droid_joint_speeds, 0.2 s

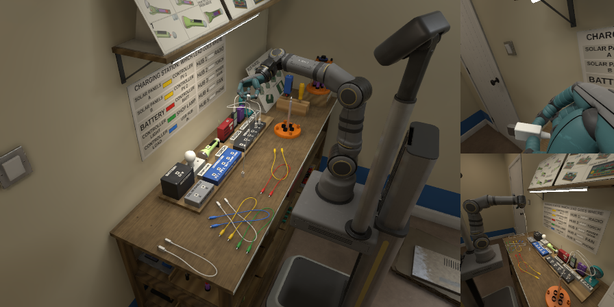R joints -9 -3 -24 93 -115 -88 161, 407 102 484, -35 80 -50, 92 40 0, 1, tips 12 28 91, 16 46 93, 5 38 52. Torso joints 571. Base. Camera -15 1022 1002, 38 -71 -60, -88 -47 0

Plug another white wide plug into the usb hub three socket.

[0.00, 0.00, 0.00, 0.00, 0.00, 0.00, 0.00, 1.00, 0.000, 0.000, 0.000, 0.000, 0.000, 0.000, 0.000, 0.000, 0.000, 0.000, 0.000, -0.222, 0.00]
